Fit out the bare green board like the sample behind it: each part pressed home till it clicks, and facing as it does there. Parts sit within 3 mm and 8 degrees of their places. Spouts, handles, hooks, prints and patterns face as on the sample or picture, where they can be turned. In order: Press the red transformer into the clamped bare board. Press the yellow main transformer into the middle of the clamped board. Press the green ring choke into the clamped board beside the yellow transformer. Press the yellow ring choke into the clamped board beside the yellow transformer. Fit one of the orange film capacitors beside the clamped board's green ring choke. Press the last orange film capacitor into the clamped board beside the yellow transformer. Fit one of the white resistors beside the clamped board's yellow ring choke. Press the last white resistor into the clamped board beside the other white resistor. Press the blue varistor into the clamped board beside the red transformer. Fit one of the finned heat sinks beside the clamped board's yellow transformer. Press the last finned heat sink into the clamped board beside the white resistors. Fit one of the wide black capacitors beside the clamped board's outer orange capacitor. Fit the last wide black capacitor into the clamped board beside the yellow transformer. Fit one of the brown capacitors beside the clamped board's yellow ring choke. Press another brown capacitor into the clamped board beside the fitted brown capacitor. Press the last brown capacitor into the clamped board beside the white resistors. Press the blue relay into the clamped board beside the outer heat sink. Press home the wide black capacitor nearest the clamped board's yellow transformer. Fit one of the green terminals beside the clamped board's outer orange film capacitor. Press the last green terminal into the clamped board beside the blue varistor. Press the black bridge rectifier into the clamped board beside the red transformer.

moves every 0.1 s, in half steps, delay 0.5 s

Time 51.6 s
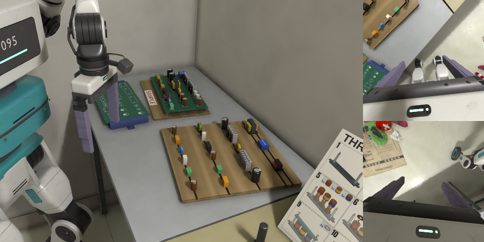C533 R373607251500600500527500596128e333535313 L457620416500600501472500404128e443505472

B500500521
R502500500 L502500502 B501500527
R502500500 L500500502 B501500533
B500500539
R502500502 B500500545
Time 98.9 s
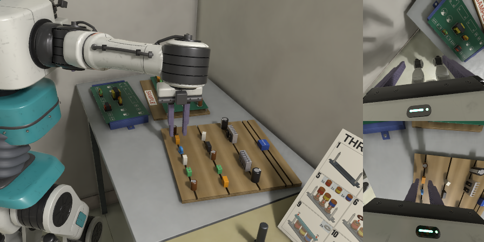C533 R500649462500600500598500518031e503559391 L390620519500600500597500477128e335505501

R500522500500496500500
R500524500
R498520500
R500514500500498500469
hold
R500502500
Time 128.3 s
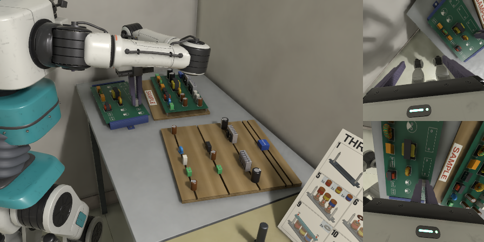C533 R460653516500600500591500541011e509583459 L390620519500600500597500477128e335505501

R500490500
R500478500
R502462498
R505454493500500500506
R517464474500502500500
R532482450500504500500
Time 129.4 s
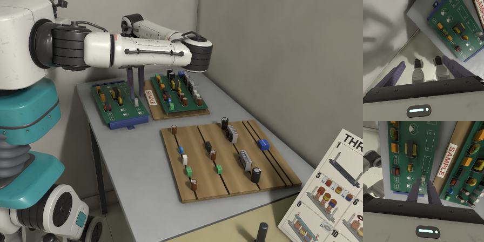C533 R463644512500600500591500540030e512578452 L390620519500600500597500477128e335505501

R565500387498510500500e460444351
R565500387498508500500e442448361
R562500385498508500500e427450367
R562500385498510498500e416452384
R561500390500510498500e410458399
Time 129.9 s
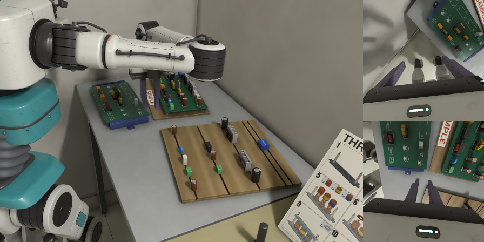C533 R480643485500600501594500534030e513566414 L390620519500600500597500477128e335505501

R555500397498508500500e420470426
R546502412498506500500e432478444
R533510437
R520516461498502498500
R510518481
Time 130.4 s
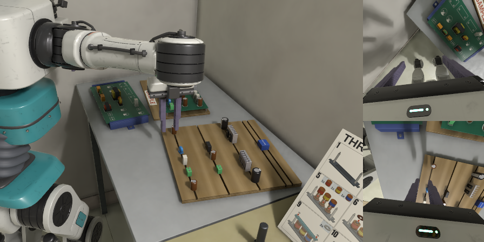C533 R497644454500600501597500525030e493553380 L390620519500600500597501477128e335505501

R503516495
R500510500
hold
hold
R500500500
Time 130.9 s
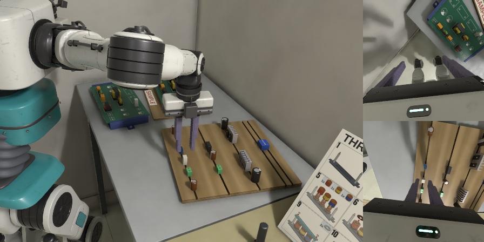C533 R506645437500600500598500522030e482550371 L390620519500600500597500477128e335505501

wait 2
R498510500500498500500
R496522501502496500500
R498528500500496500500
R498530500
R500526500500498500500
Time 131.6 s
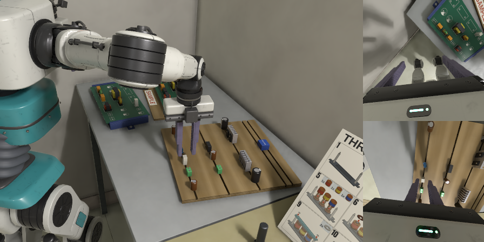C533 R507648436500600500598500521030e483550372 L390620519500600500597500477128e335505501

R500518500500500500470
Re502508498
hold
hold
hold
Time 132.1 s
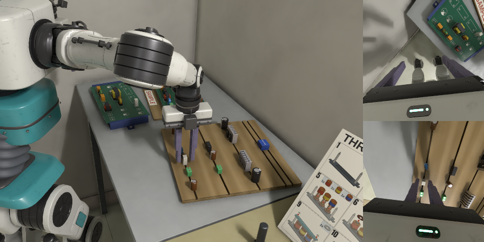C533 R506655436500600500597500524030e486551374 L390620519500600500597500477128e335505501

hold
hold
R500490502
R499476504
R492456518500498500500
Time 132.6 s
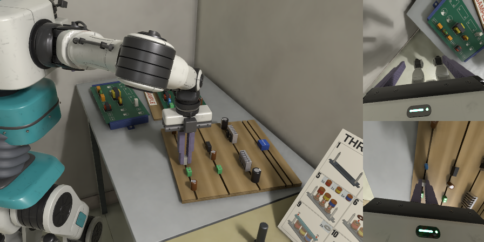C533 R506656436500600500597500524011e486552374 L390620519500600500597500477128e335505501

R484446537
R471456564500496500500
R459474589500494500500e562524549
R450488604500492500500
R447496610500492502500
R443500609500492502500
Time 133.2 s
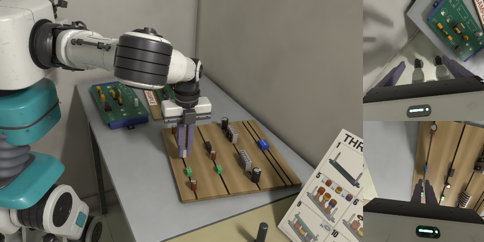C533 R504647441500600500597500525011e486551374 L390620519500600500597500477128e335505501

R441502610502492500500
R438502608502492500500
R434500607502492500500
R434500607502492500500
R433500603502492502500e507544638
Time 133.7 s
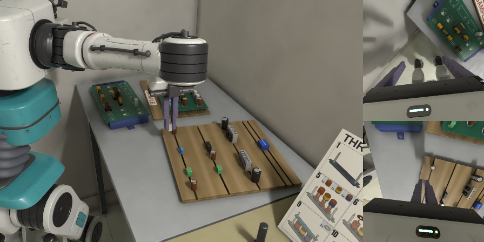C533 R491643468500600499595501531011e506560397 L390620519500600500597501477128e335505501

R437502592500494502500e494530626
R446506578502494500500e487522604
R461516554e485522569
R476524532
R489524515500498502500
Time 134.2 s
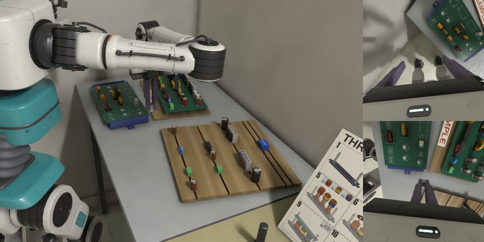C533 R473643497500600500592500538011e515574435 L390620519500600500597501477128e335505501

R495520505
R498512500
R500506500
hold
hold
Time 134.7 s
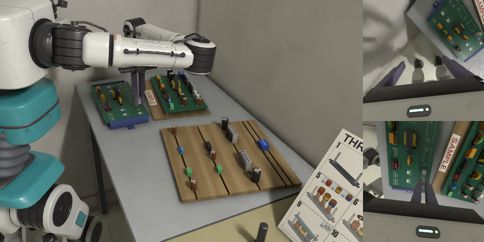C533 R464648510500600500591500541011e512579453 L390620519500600500597500477128e336504501

hold
R502506498
R502512498
R500514500
R500512500
R500508500
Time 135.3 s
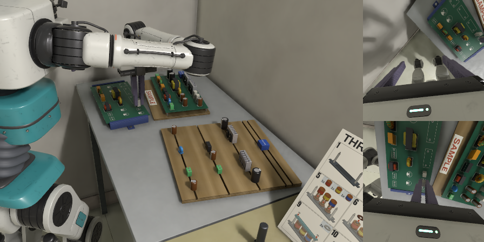C533 R463650510500600500591500541011e512580453 L390620519500600500597500477128e336504501

hold
hold
hold
R500506500
R500510500
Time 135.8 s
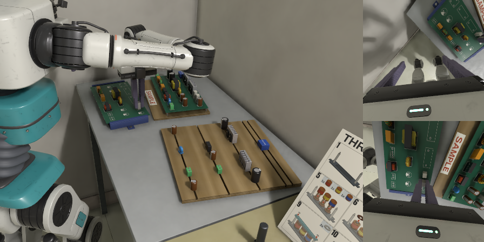C533 R463652510500600500591500541011e512581452 L390620519500600500597500477128e336504501

R500516500
R500522498500500500500
R500526498
R502530500
R502532498
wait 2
R500518500
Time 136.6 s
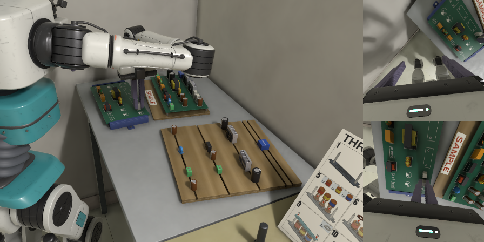C533 R463653510500600500591500541011e512581452 L390620519500600500597500477128e336504501

R502506500500500500513
R500502500
hold
hold
hold
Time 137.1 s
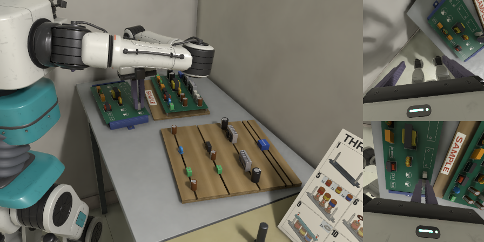C533 R463653510500600500591500541011e512581452 L390620519500600500597500477128e336505501

hold
hold
hold
R500498500
R500490500
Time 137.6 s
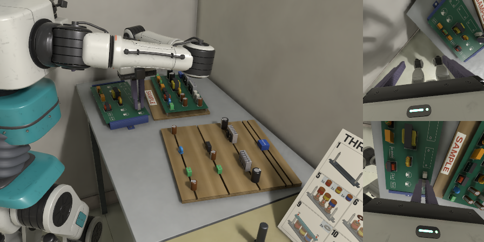C533 R463653510500600500591500541011e512581452 L390620519500600500597500477128e336504501

R502478500
R502464498
R505456493500500500506
R515464476
R529480455500498500500
R546492430500496500500
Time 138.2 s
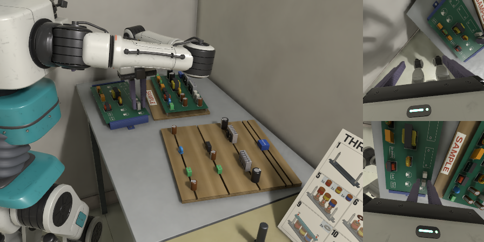C533 R463652510500600500591500541024e512581452 L390620519500600500597500477128e336504501

R556498413498496500500
R562502404498496500500
R564502401500496500500
R563500400500496500500e469450363
R565500399498496500500e454452371
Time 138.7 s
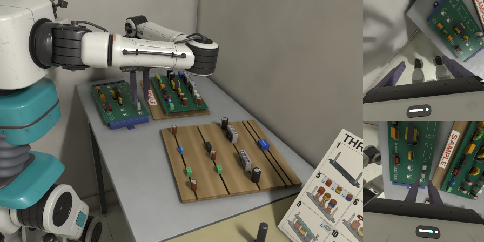C533 R468643502500600501591499542030e515575439 L390620519500600500597500477128e336504501

R566500401498496500500e442454380
R564500401498496500500e434456390
R558502411500496500500
R550506423500496498500
R537514445
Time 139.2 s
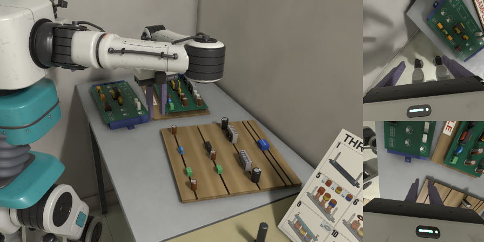C533 R486643476500600501589500546030e509562402 L390620519500600500597500477128e335505501

R523520466
R511522483
R503518495
R500512500
hold
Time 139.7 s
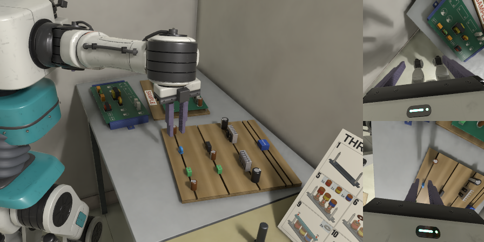C533 R501644453500600501587500549030e493553380 L390620519500600500597500477128e335505501

R500502500
hold
hold
hold
R500508500
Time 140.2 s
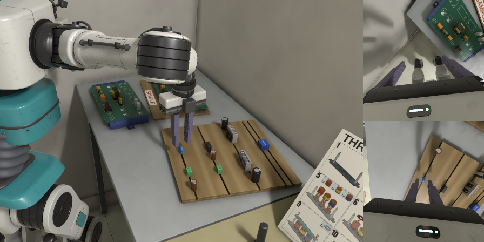C533 R503649449500600500587500549030e493552380 L390620519500600500597500477128e335505501

R500518502
R500524502500502500500
R500526500
R500520500e508510506
R500514500500500500470
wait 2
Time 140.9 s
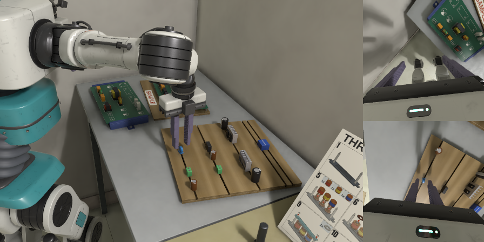C533 R503652450500600500587500549030e495553382 L390620519500600500597500477128e335505501

hold
R500500500
hold
R500498500
R500490500
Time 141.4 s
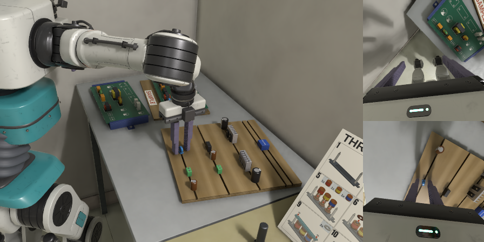C533 R503656450500600500588500548030e496554383 L390620519500600500597500477128e336504501

R497478505
R490460519
R481450535
R465460561500502500500
R449476583
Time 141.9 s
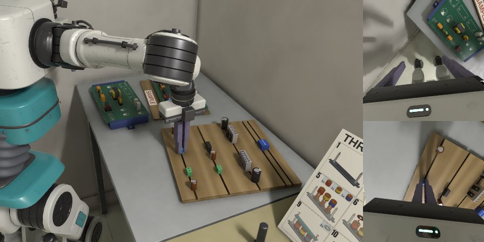C533 R503655450500600500588500548007e496554382 L390620519500600500597501477128e336504501

R435490593498504502500
R425498593500504502500
R416500589
R410500584502504500500
R403500577
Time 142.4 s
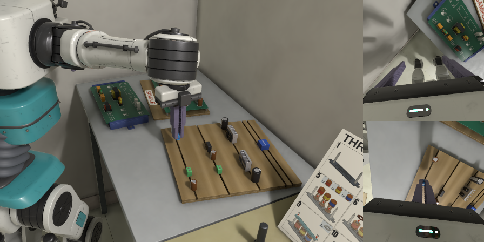C533 R497645460501600500588499547007e502557390 L390620519500600500597500477128e336504501

R397500569500504500500
R392500559e496548644
R391500551500504502500e480536640
R398502539
R412506526
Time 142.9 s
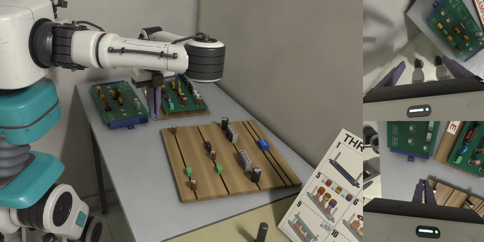C533 R475644484500600500590500544007e515571425 L390620519500600500597501477128e336504501

R436512517502502502500
R459520509
R479520505
R492516502
R500510500
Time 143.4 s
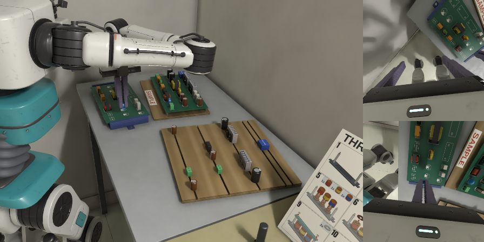C533 R447644498500600500591500542007e509581460 L390620519499600500597501477128e336504501

R502506500
hold
hold
R500500500
hold
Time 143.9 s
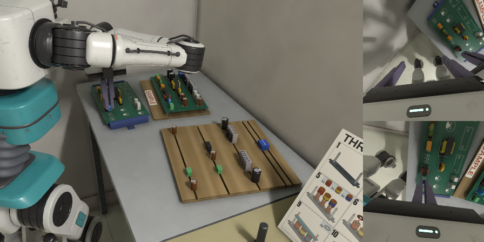C533 R439649499500600500591500541007e506585466 L390620519500600500597500477128e336504501

hold
R500506500
R500512498
R500516498
R500514500
R500508500
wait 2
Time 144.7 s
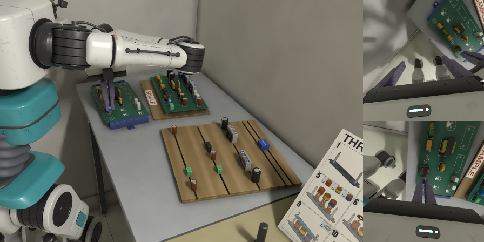C533 R439650499500600500591500541007e506585465 L390620519500600500597500477128e336504501

R502508500
R502516498
R502524498
R502530498
hold
hold
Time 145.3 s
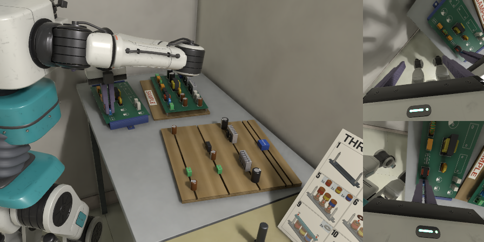C533 R439653499500600501591500541007e506586465 L390620519500600500597500477128e336504501

R502518498
R502506498498500500513
R502504498
hold
R500502500
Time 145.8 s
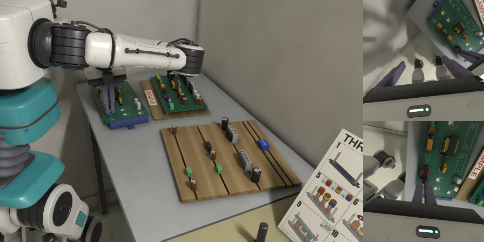C533 R439653499500600501591500541007e506587465 L390620519500600500597500477128e336504501

R500498502
R500488502
R500476500
R505462497
R518454496
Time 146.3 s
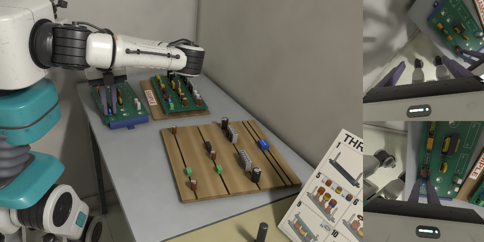C533 R439653499500600500591500541020e506587465 L390620519500600500597501477128e336505501

R542462488500502498500
R569478480500504500518
R598492472500506500500
R616498468498506500500
R622500466498506500500
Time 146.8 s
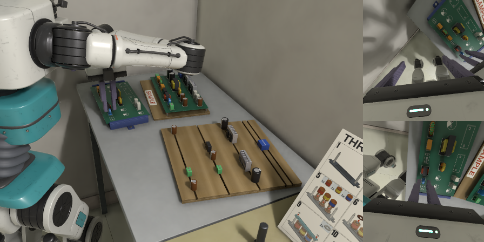C533 R440647499500600501591500541020e507583464 L390620519500600500597500477128e336504501

R624500466500508500500
R625502465500508498500
R625502464500506498500
R625500465500506498500e484474420
R625500465500506498500
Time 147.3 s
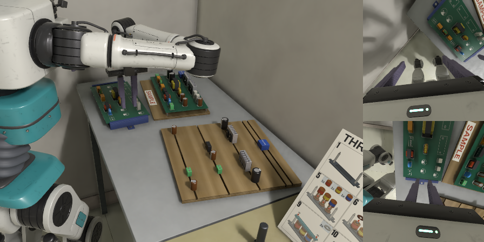C533 R460643493500600500593500538038e515576441 L390620519500600500597500477128e336504501

R625500465500506498500
R625500464500506498500
R624500466500506500500
R620500467500506498500
R610502469500506498500
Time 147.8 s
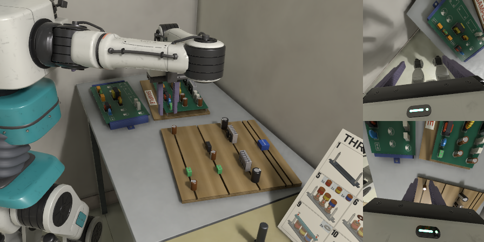C533 R498643483499600500595500531038e512565408 L390620519500600500597500477128e335505501

R595502474500506498500e503508505
R566506483
R541510491
R520512496500500498500
R506512501
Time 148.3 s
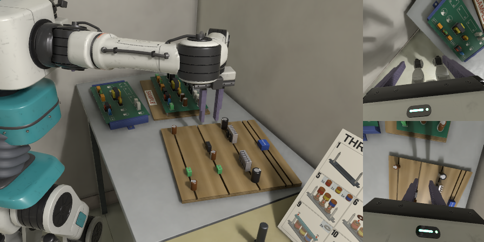C533 R532643474499600500597501525038e510562403 L390620519500600500597500477128e335505501

hold
R500504500
hold
hold
hold
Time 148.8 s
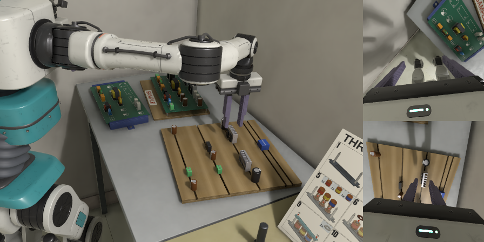C533 R545645470499600500597501523038e510563405 L390620519500600500597500477128e335505501

R500512500
R498524500
R498532500
R500532502
R500526500
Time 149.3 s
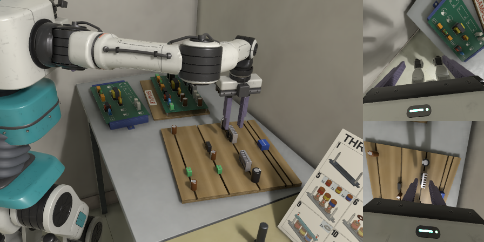C533 R545646470500600500597500523038e510563405 L390620519500600500597500477128e335505501

R500520500500500500462
hold
hold
R500500500
hold
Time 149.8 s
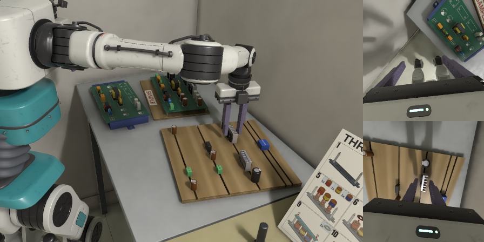C533 R545653470500600500597500523038e511564407 L390620519500600500597500477128e335505501

hold
R500498500
R500488500
R498470502
R492444508
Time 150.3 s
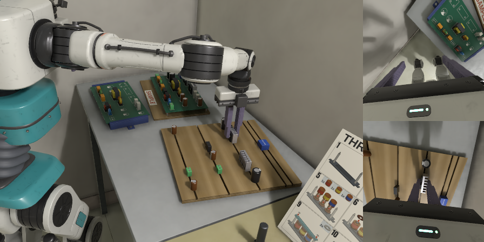C533 R545655470500600500597500523020e511564407 L390620519500600500597500477128e335505501

R477426517500498500500
R455432535
R434450552500496500500
R417474566500494500500
R406490573500494502500
R403498577500494502500
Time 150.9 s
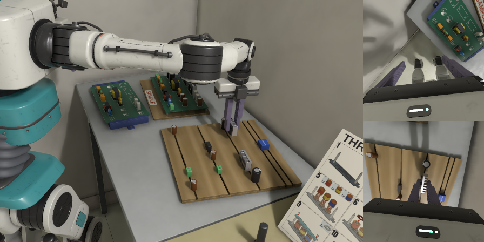C533 R544646472500600500597500523020e511563406 L390620519500600500597501477128e335505501

R403502577500494502500
R402502575500494500500
R402500575500494500500
R403500577e505522595
R403500577500496502500
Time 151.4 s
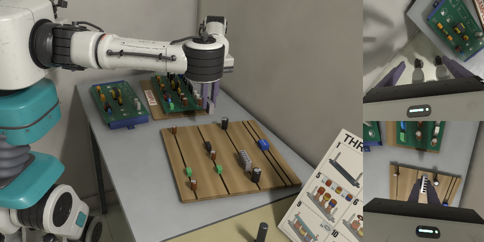C533 R520636490500600500596500528020e513566415 L390620519499600500597501477128e336505501

R403498577500494502500
R402500575500494502500
R403500577502494500500
R403500577502494500500
R404500575500494500500
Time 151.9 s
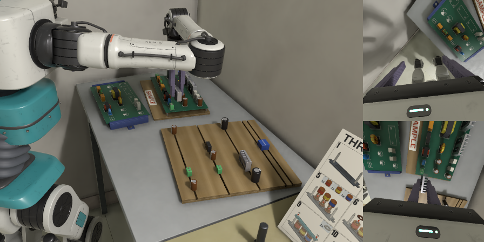C533 R493637511500600500595500532020e515573439 L390620519499600500597501477128e336505501

R406502573500494502500
R415512566502494502500e447506582
R427526558e449508567
R448536543502498500500
R469542526502498500500
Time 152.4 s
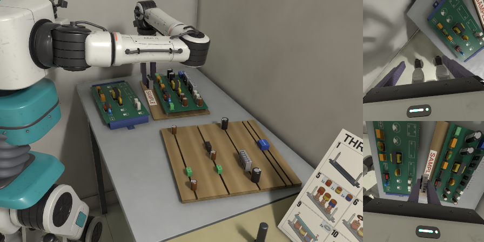C533 R466637531500600499593500538020e506579469 L390620519499600500597501477128e336505501

R486538511
R497528503
R498516500
R500508500
hold
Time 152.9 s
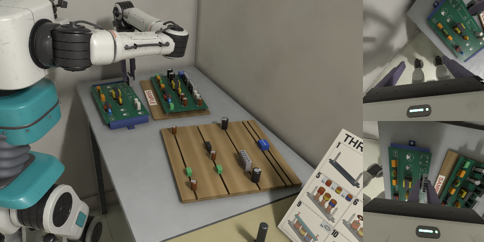C533 R449644545500600500591500541020e493582485 L390620519500600500597501477128e336505501

hold
R502504498
R501508496
R502510498500498500500
R500508500
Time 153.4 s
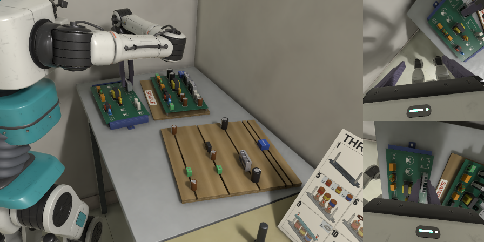C533 R448648545500600500591500541020e493584485 L390620519500600500597500477128e335505501

R500508500
R500510500
hold
hold
R500512500
hold
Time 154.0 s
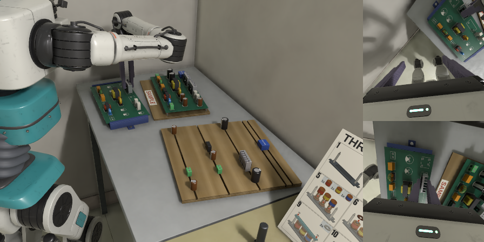C533 R448650545500600500591500542020e493585484 L390620519500600500597500477128e335505501

hold
R500512500500494500500
R500512500500486500500
hold
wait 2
R500512500500514500500
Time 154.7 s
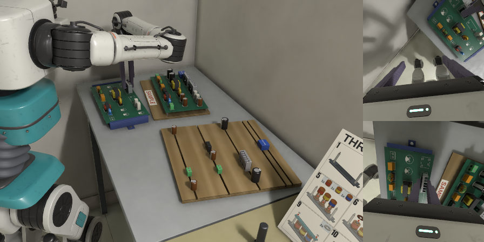C533 R448650545500600500590500543020e493585485 L390620519500600500597500477128e336505501

R500512500500528500500
R500512498500522500500
R502510500
hold
hold
